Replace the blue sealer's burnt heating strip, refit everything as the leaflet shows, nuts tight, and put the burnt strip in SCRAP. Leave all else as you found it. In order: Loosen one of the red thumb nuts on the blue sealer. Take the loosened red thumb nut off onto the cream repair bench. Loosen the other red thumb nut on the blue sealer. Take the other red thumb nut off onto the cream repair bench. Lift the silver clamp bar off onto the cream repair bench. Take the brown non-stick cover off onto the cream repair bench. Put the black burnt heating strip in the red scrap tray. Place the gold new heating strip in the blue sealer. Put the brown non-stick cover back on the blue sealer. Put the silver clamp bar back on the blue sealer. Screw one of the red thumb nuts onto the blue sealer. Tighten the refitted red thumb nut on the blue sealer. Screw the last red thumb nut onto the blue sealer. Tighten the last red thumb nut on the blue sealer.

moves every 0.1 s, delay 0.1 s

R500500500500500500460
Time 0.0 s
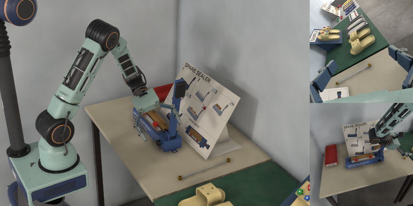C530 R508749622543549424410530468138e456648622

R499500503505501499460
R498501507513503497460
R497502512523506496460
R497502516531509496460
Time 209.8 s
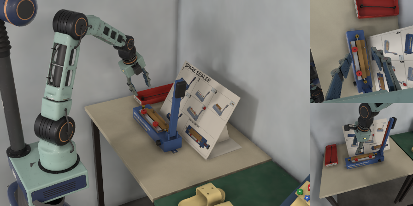C530 R486742706524590537575458551060e430636617

R499492498502486490500
R499495499501492494500
hold
hold
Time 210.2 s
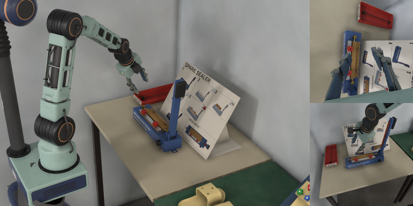C530 R485739705528585545558448562060e427633610

R500500500500500500500
R500500500
hold
hold
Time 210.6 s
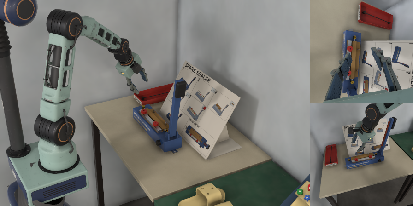C530 R485739705529585545558447563060e427633610

hold
hold
hold
hold
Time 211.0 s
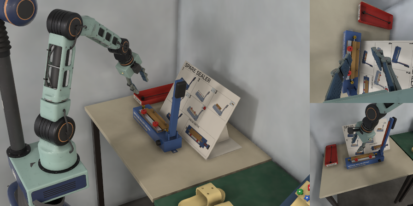C530 R485739705529585545558448563060e427633610

done
